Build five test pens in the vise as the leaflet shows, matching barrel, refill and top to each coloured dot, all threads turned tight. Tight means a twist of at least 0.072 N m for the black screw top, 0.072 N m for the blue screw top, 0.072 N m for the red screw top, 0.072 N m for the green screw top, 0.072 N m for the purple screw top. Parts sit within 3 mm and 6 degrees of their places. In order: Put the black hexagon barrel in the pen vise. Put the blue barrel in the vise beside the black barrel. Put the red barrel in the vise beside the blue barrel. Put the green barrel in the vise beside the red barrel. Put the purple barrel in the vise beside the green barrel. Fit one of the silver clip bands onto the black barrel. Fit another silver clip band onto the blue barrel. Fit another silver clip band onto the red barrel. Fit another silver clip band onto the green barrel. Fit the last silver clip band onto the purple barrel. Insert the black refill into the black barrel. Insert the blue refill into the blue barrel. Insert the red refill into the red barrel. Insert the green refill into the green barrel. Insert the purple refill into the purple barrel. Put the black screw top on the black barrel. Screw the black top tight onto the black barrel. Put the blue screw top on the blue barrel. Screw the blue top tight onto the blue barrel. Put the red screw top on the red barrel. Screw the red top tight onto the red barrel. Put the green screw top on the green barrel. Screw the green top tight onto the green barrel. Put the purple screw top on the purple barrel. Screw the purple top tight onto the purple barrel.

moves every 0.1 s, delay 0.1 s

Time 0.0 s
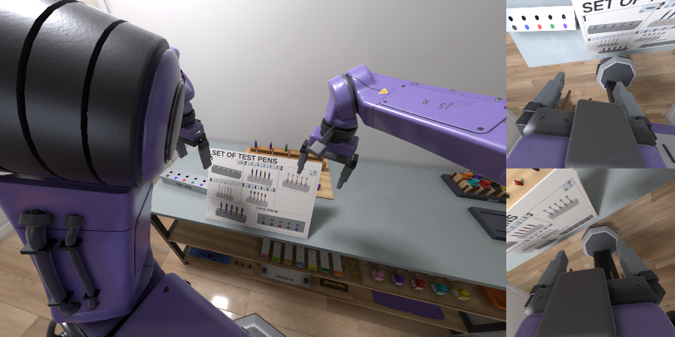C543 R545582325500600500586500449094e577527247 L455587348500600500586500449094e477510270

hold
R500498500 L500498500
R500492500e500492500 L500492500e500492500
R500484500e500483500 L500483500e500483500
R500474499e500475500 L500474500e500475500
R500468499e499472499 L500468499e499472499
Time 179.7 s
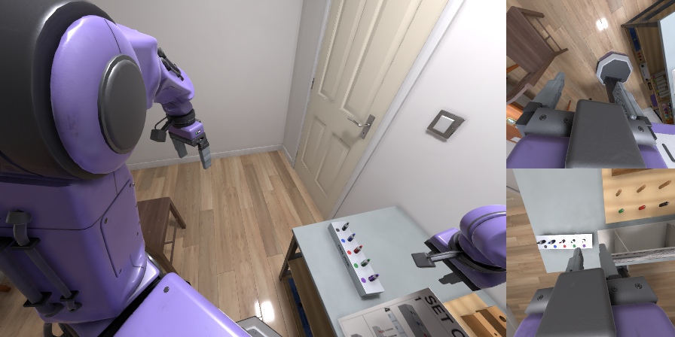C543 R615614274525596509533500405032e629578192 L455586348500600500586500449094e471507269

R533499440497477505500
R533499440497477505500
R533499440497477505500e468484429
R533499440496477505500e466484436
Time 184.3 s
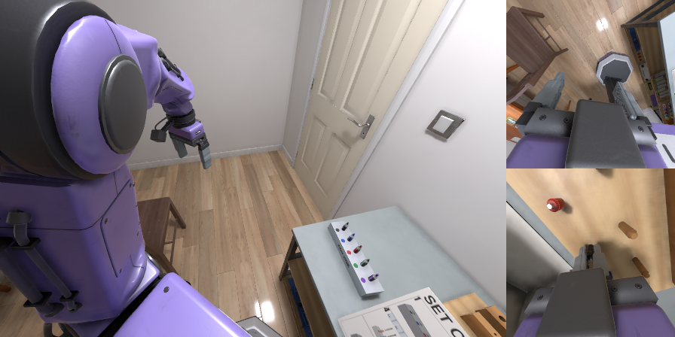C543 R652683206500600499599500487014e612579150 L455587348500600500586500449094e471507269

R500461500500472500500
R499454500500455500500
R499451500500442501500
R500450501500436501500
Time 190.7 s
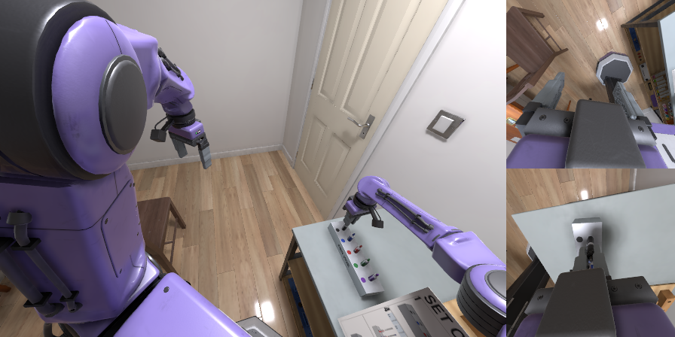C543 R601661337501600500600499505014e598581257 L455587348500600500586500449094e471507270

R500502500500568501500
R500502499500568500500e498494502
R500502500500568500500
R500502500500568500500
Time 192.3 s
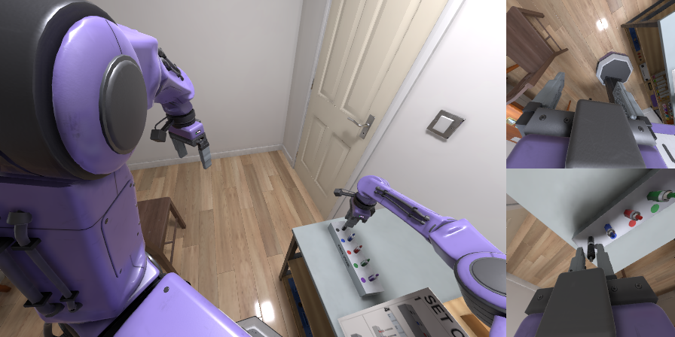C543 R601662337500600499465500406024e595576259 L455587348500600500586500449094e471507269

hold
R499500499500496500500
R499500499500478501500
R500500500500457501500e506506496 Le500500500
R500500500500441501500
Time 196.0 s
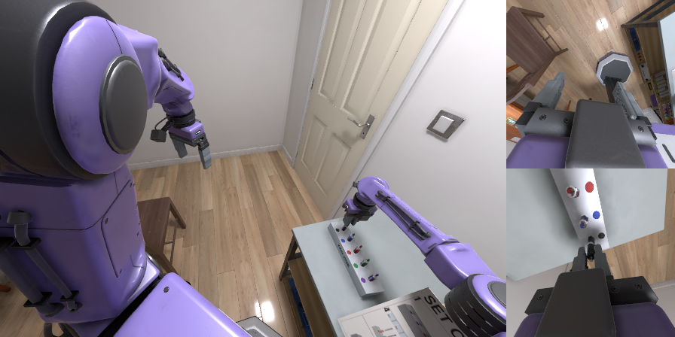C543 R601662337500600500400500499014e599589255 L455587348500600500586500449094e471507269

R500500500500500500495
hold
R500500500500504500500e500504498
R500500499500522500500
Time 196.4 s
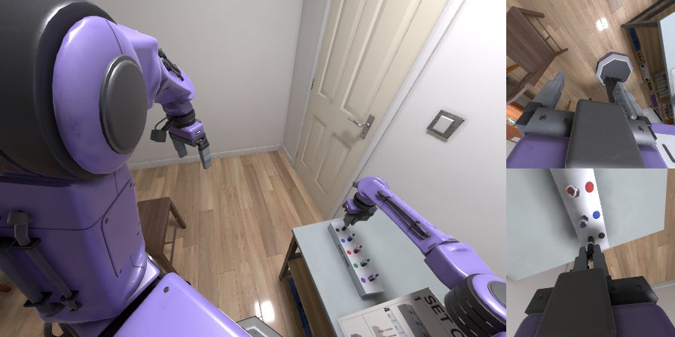C543 R601662337500600500400500500014e599589255 L455587348500600500586500449094e471507269

R500500499500543500500
R500500500500559500500
R500500500500565500500e499496502
R500500500500567500500
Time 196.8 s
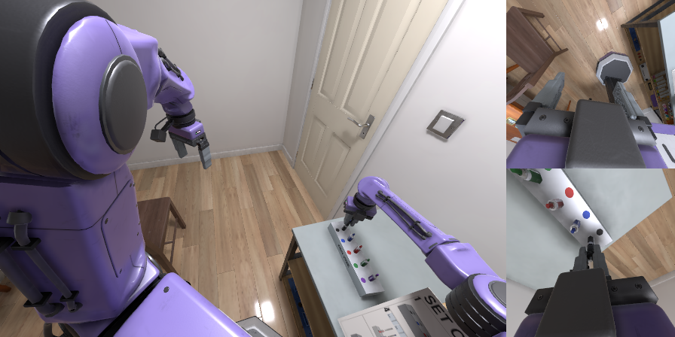C543 R601662337500600500416500554014e599588255 L455587348500600500586500449094e471507269

R500500500500567500500
R500500500500567500500e500495499
R500500500500567500500
R499500500500568500500
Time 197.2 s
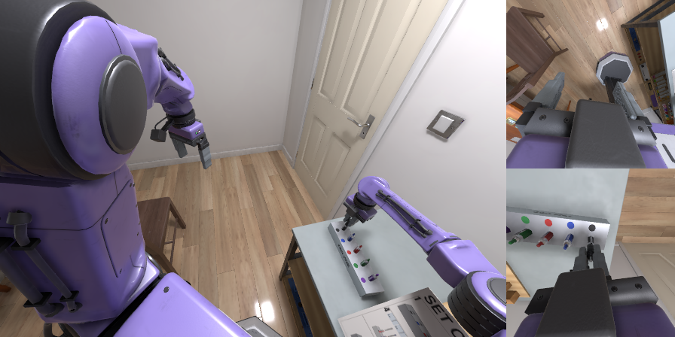C543 R601662337500600500477500597014e599587256 L455587348500600500586500449094e471507269

R499500500500568500500e500495501
R499500500500567499500
R500500500500567500500
R500500500500567500500e499495502
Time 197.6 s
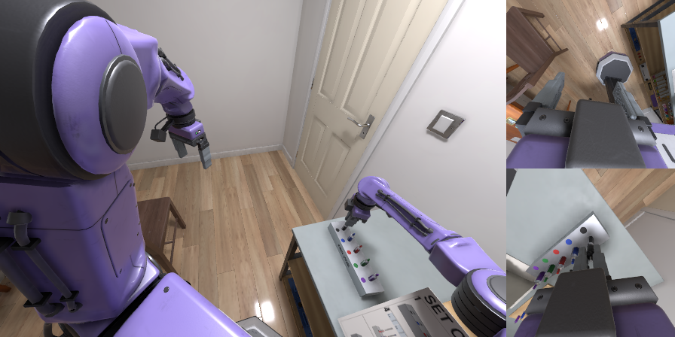C543 R601662337500600500552500585014e598585256 L455587348500600500586500449094e471507269

R500500500500568500500
R500500500500567500500
R500500500500567500500e499495501
R500500500500567500500
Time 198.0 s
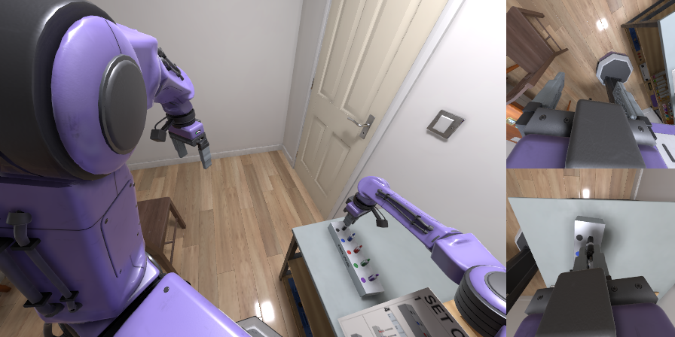C543 R601662337500600500597500524014e598583257 L455587348500600500586500449094e471507269

R500500500500568500500
R500500500500568500500
R500500500500568500500e498494502
R500500500500567500500
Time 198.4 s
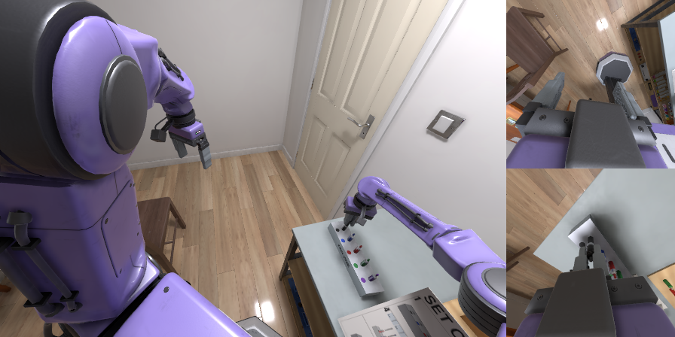C543 R601662337500600500585500448014e597580257 L455587348500600500586500449094e471507269

R500500500500567500500
R500500500500567500500
R500500500500567500500e497495502
R500500500500567500500
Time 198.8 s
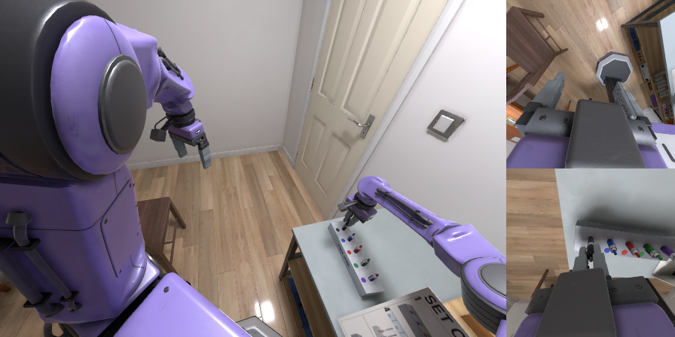C543 R601662337500600500525500403014e596578258 L455586348500600500586500449094e471507269

R500500500500564500500
R500500500500546500500
R500500500500525500500
hold
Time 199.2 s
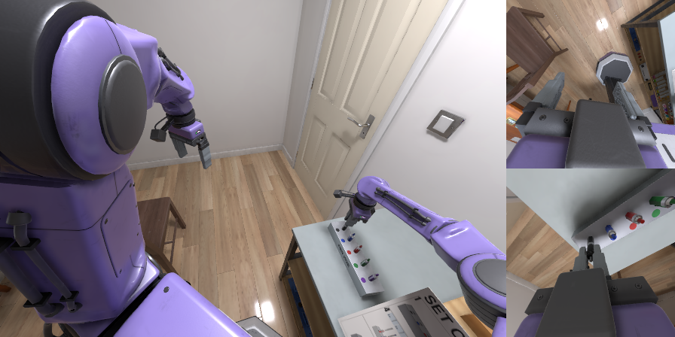C543 R601662337500600500466500406014e595576259 L455587348500600500586500449094e471507269

hold
hold
R500500500500500500510
hold
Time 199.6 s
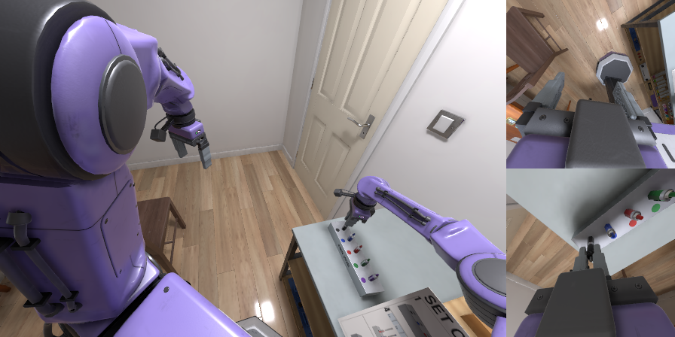C543 R601662337500600500465500406024e595576259 L455587348500600500586500449094e471507269

hold
hold
R500500500500496500500
R500500500500478500500
R500500500500457500500e504506497 Le500499500
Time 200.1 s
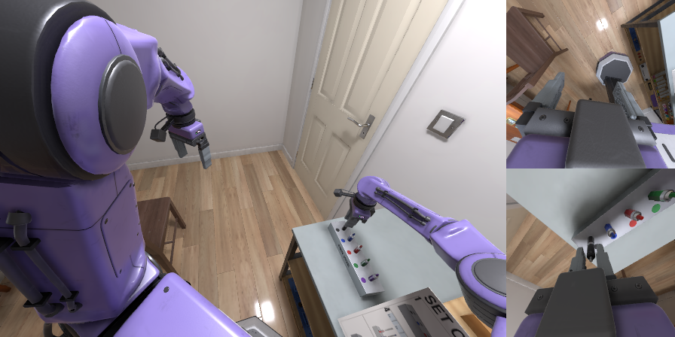C543 R601662337500600500471500404024e595576259 L455587348500600500586500449094e471507269

R500500499500441500500
R500500499500434500500
R501500500500433500500
R500500500500433500500e503509499
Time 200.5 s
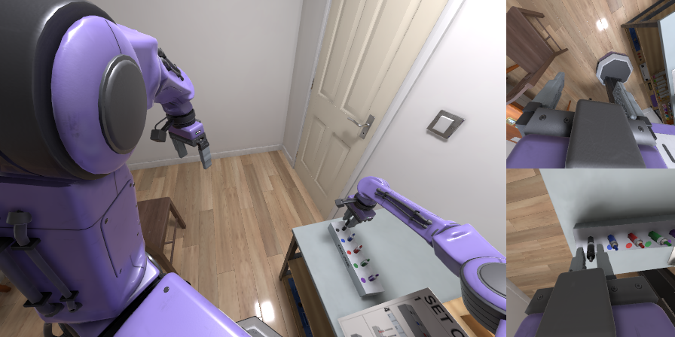C543 R601662337500600500540500408024e597579258 L455587348500600500586500449094e471507269

R500500500500433500500
R500500500500433500500
R500500500500432500500
R500499500500432500500e502507499
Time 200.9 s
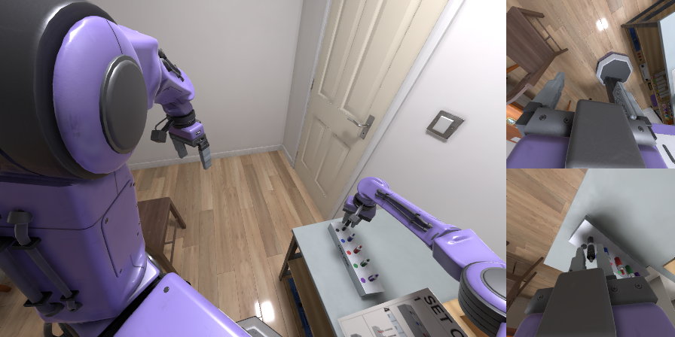C543 R601663337500600500593500463024e597581257 L455587348500600500586500449094e471507270

R500500500500433500500
R500500499500433500500
R500500500500433500500e502509497
R500500500500433500500
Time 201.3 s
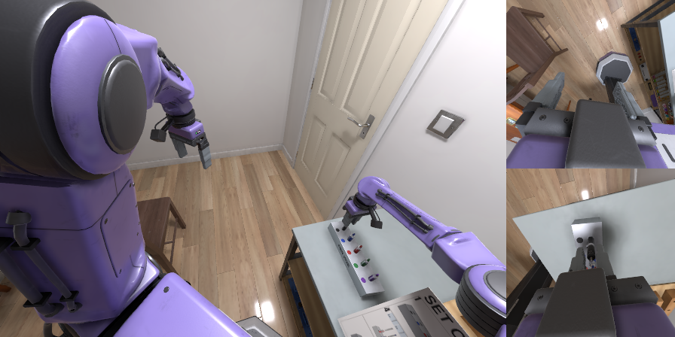C543 R601662337500600500592500539024e598583256 L455587348500600500586500449094e471507269

R500500500500433500500
R500500500500433500500
R500500500500432500500e501506497
R500500500500432500500
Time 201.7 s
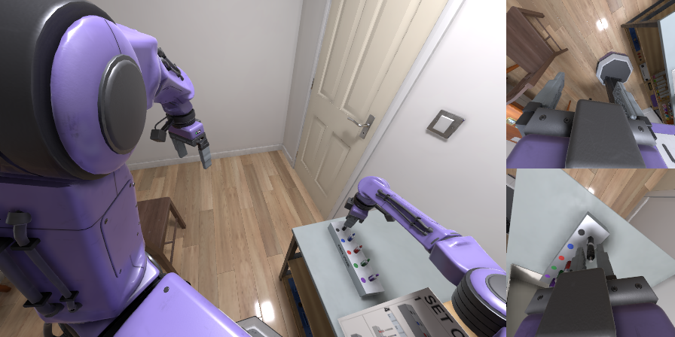C543 R601662337500600500538500592024e598585256 L455587348500600500586500449094e471507269

R500500500500433500500
R500499500501433500500
R500500500501433500500e502506498
R500500500501433500500
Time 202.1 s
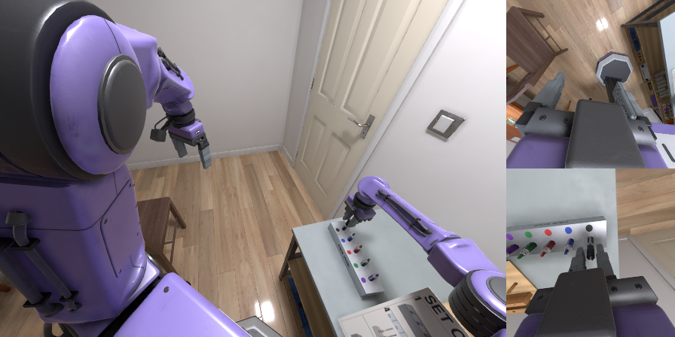C543 R601662337500600500462500593024e599587255 L455587348500600500586500449094e471507269

R500501500500433500500
R500500500500433500500e500505498
R500500500500432500500
R500500500500436500500
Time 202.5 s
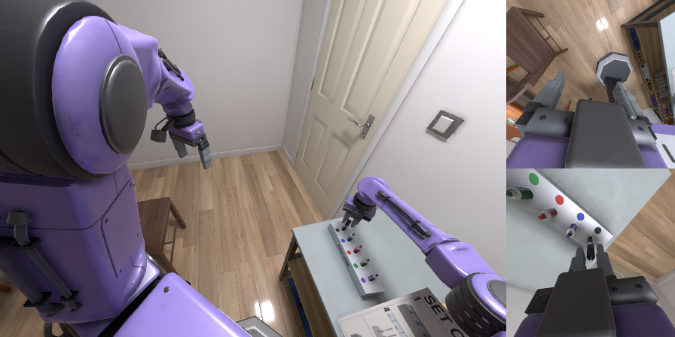C543 R601662337500600500408500539024e599589255 L455587348500600500586500449094e471507269

R501500500500454500500
Re499504500
R500500500500492500500
hold
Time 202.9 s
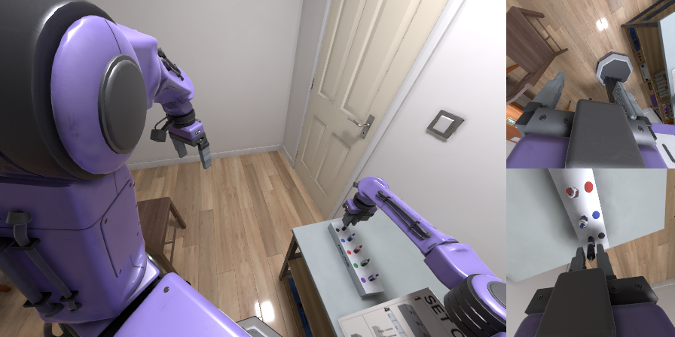C543 R601662337500600500400500500024e599590255 L455587348500600500586500449094e471507269

hold
hold
R500500499500500500494
hold
R500499500500500500494
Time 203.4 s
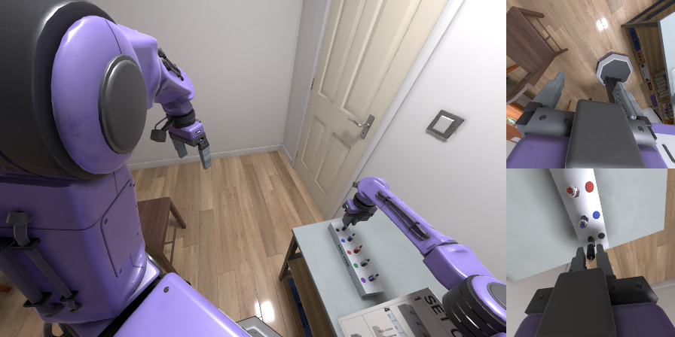C543 R601662337500600500400500499018e599590255 L455587348500600500586500449094e471507269

R500499500
R500499500500500500495
hold
R500500500500512500500
R500500500500533500500
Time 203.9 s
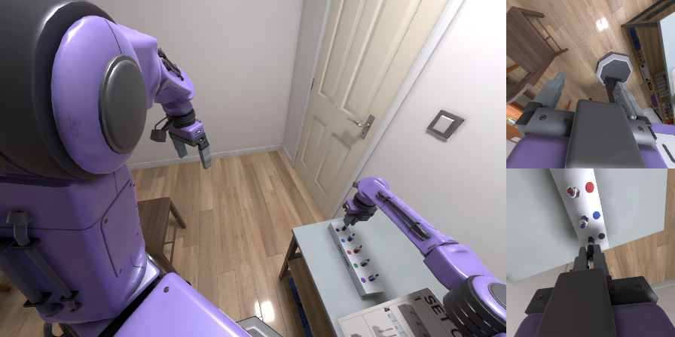C543 R601662337500600500400500499014e599590255 L455587348500600500586500449094e471507269

R500500500500553500500
R500500500500563500500e500497501
R500500500500566500500
R500500500500567500500
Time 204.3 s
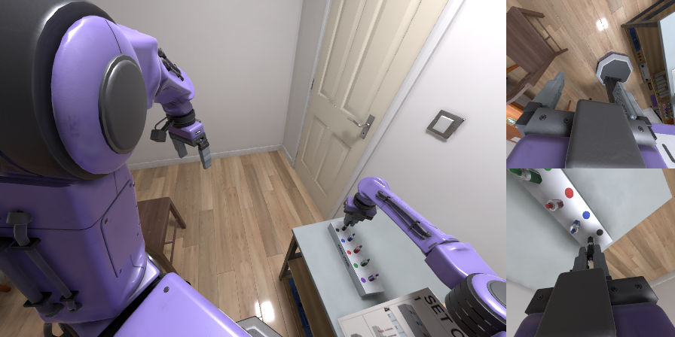C543 R601662337500600500416500554014e599589255 L455587348500600500586500449094e471507269

R500500500500567499500e500495500
R500499500500568499500
R500499500500567499500
R500499500500568500500e500495501
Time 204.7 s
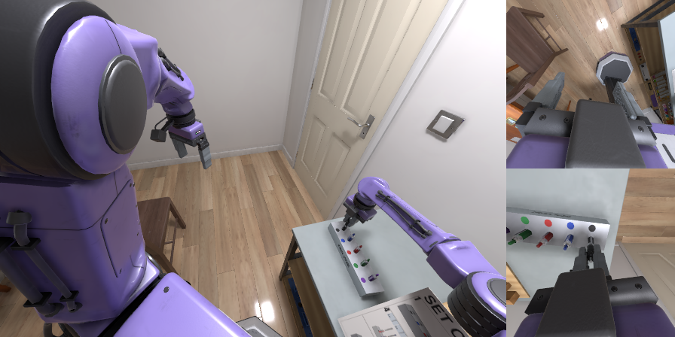C543 R601662337500600500478500597014e599587256 L455587348500600500586500449094e471507269

R500499500500567500500
R500500500500567500500
R500500500500567500500
R500500500500568500500e499495501
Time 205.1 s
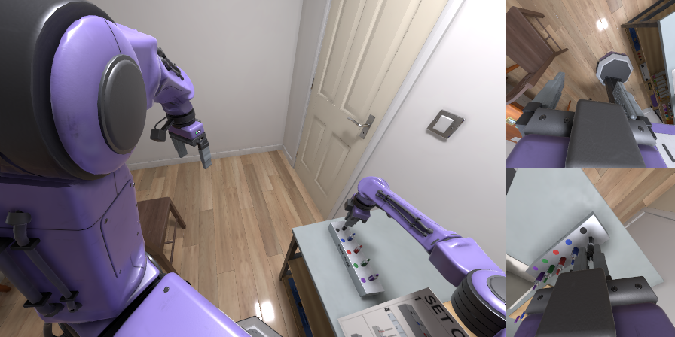C543 R601662337500600500552500585014e598584256 L455587348500600500586500449094e471507269

R500499500500568500500
R500499500500567500500
R500499500500567500500e499495501
R500500500500567500500
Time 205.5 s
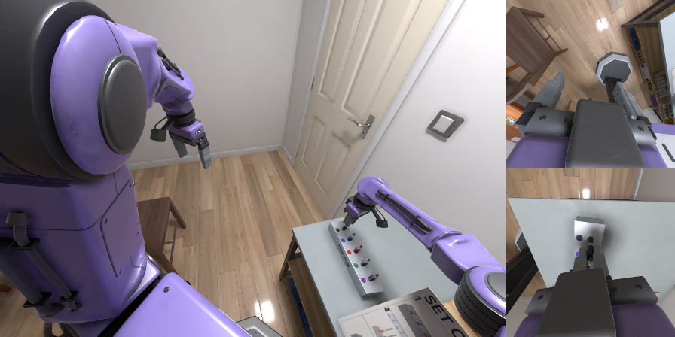C543 R601662337500600500597500524014e598582257 L455587348500600500586500449094e471507269

R500500500500568500500
R500500500500567500500
R500499500500567500500e498493502
R500499500500567500500
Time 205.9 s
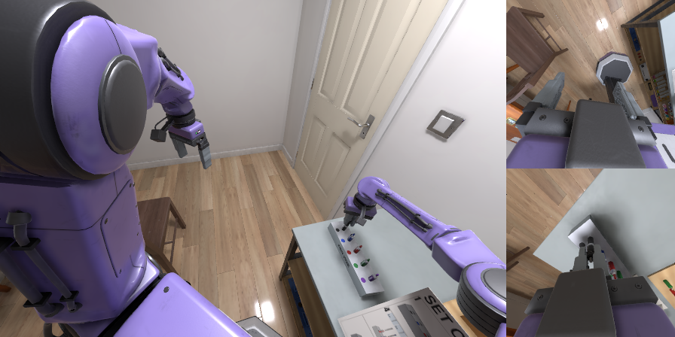C543 R601662337500600500586500448014e597581257 L455587348500600500586500449094e471507269

R500499500500568500500
R500499500500568500500e497494503
R500499500500567500500
R500499500500567500500
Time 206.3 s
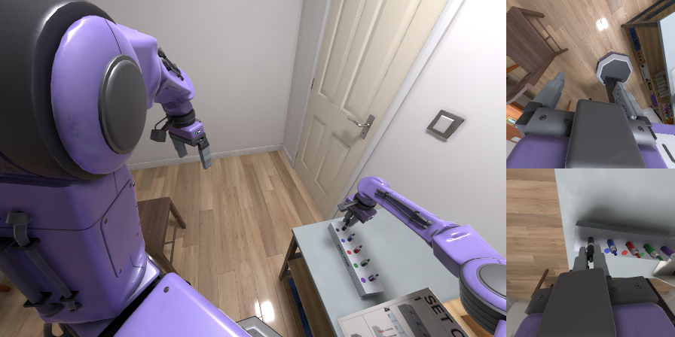C543 R601662337500600500524500403014e596578258 L455587348500600500586500449094e471507269

R500500500500555500500
R500500500500535499500
hold
hold
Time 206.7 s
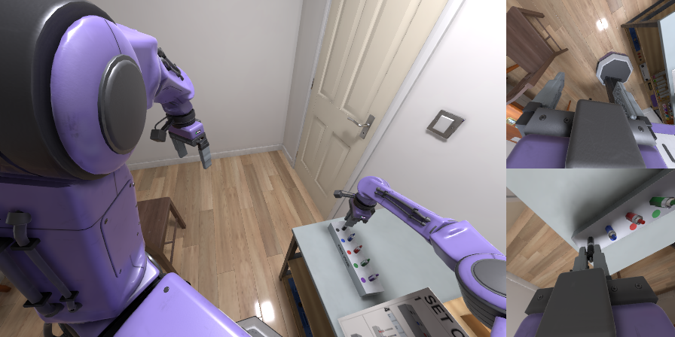C543 R601662337500600500467500406014e595577259 L455587348500600500586500449094e471507269

R500500500500501500500
hold
hold
R500500500500500500510
hold
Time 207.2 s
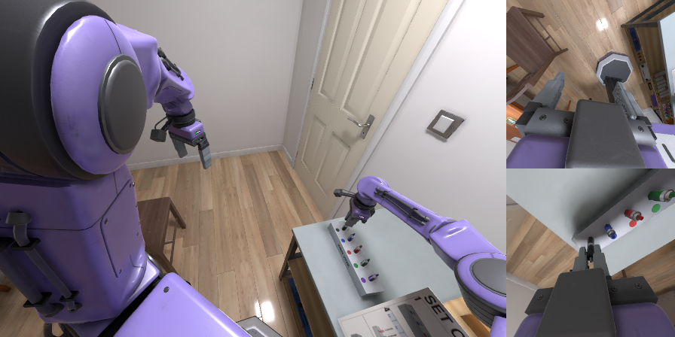C543 R601662337500600500465500406024e595577259 L455587348500600500586500449094e471507269

hold
hold
R500500500500496500500
R500499500500478500500e504504498 Le500500501
R500499500500457500500
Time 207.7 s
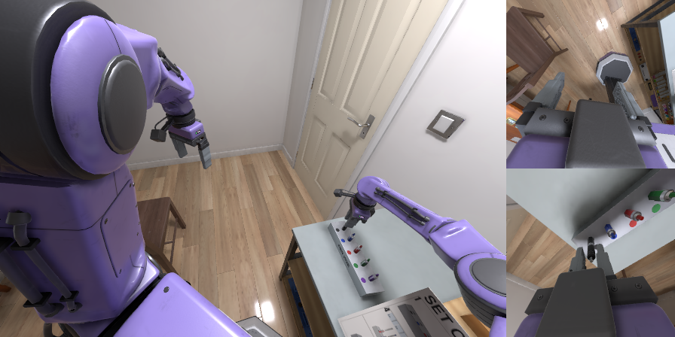C543 R601662337500600500467500406024e595577259 L455587348500600500586500449094e471507269

R500500499500441500500
R500500499500434500500
R500500499500433500500e505508497
R500500500500433500500
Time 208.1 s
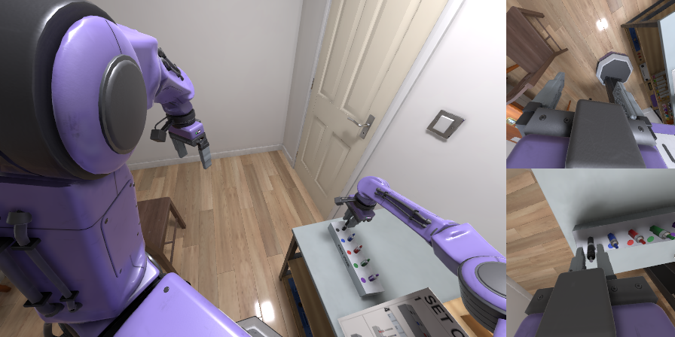C543 R601662337500600500531500405024e596579258 L455587348500600500586500449094e471507269

R500500500500433500500
R501500500500433500500
R500500500500432500500e503508498
R500500500500432500500
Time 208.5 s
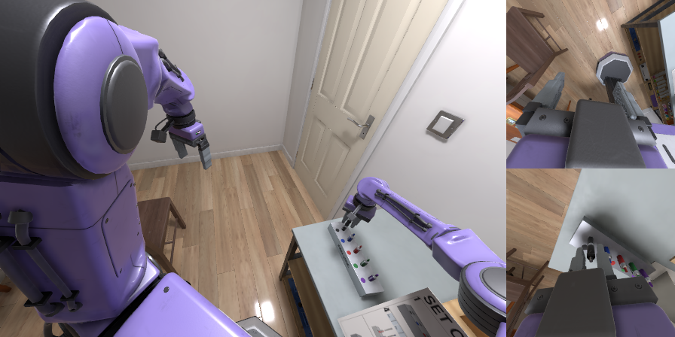C543 R601663337500600500589500454024e598581257 L455587348500600500586500449094e471507270

R499500500500433500500
R500500500500433500500
R500500500500433500500e501507498
R500500500500433500500
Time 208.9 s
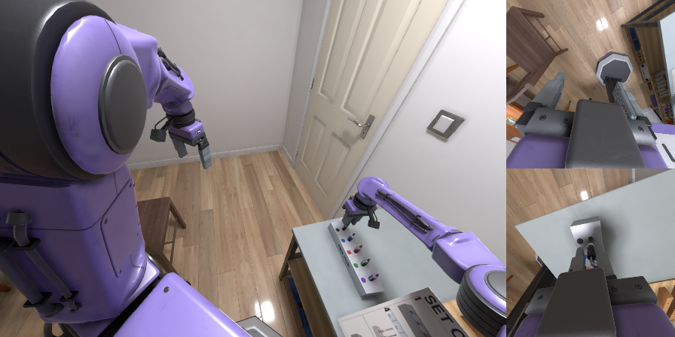C543 R601662337500600500595500530024e598583256 L455587348500600500586500449094e471507269

R500500500500433500500
R501500500500433500500e501506497
R500500500500433500500
R500500500500432500500
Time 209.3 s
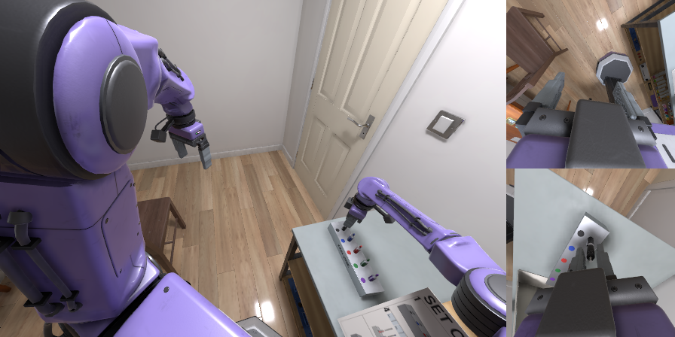C543 R601662337500600500547500588024e599586256 L455587348500600500586500449094e471507269

R499500500500432500500e501507497
R500500500500432500500
R500500500500433500500
R500500500500433500500
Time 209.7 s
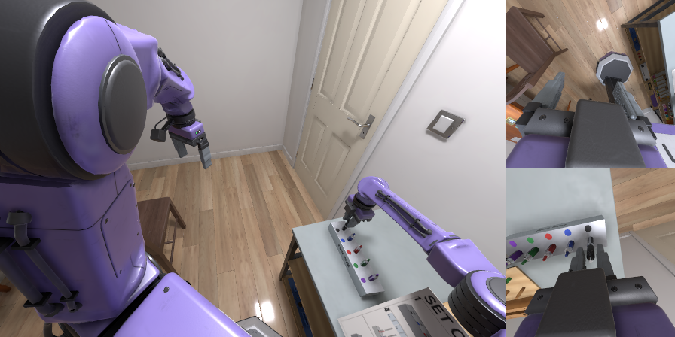C543 R601662337500600500471500596024e599587256 L455587348500600500586500449094e471507269

R500500500501433500500e502506498
R500500500501433500500
R500500500501433500500
R500500499500436500500
